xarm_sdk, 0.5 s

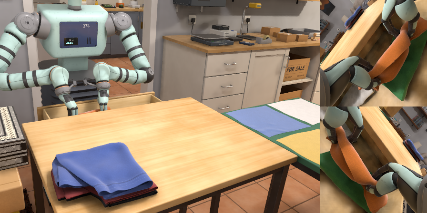R 401 -132 741, -7 -1 -100, 98 19 -7, 11, tips 14 29 104, 18 52 105, 4 53 105. L 397 10 740, -7 1 -100, -98 19 7, 12, tips 13 -30 103, 17 -53 105, 4 -54 105. Base. Camera 1620 -455 1311, -78 50 -37, 51 86 6
right.set_servo_cartesian([400.8, -131.7, 741.0, -175.9, 0.0, 100.9])
right.set_gripper_position(117)
right.move_thumb(14.3, 28.6, 103.7)
right.move_index(17.6, 51.6, 104.8)
right.move_middle(3.8, 53.0, 105.3)
left.set_servo_cartesian([397.4, 9.7, 740.0, 176.1, -0.1, -100.8])
left.set_gripper_position(123)
left.move_thumb(12.9, -29.7, 103.3)
left.move_index(17.4, -53.3, 104.8)
left.move_middle(4.0, -54.5, 104.9)
base.move(0.0, 0.0, 0.0)

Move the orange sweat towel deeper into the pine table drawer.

right.set_servo_cartesian([389.8, -77.0, 744.3, -174.2, -0.5, 100.8])
right.set_gripper_position(0)
right.move_thumb(14.2, 42.6, 98.7)
right.move_index(17.2, 42.0, 101.6)
right.move_middle(3.9, 47.8, 103.6)
left.set_servo_cartesian([386.7, 63.5, 744.2, 174.1, 0.9, -101.2])
left.set_gripper_position(0)
left.move_thumb(14.4, -41.4, 99.1)
left.move_index(17.1, -44.1, 101.8)
left.move_middle(4.0, -49.7, 103.0)
base.move(0.0, -0.1, 0.0)
